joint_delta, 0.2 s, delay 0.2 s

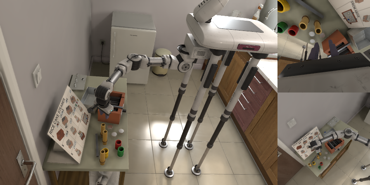R joints -6 94 -94 61 93 -102 16, 754 338 184, -5 -25 -97, 78 -61 12, 32. Torso joints 664. Base. Camera 712 1255 1113, -12 -77 -62, -99 6 12

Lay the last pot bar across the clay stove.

R458495493539413628273500 T501 B500500500
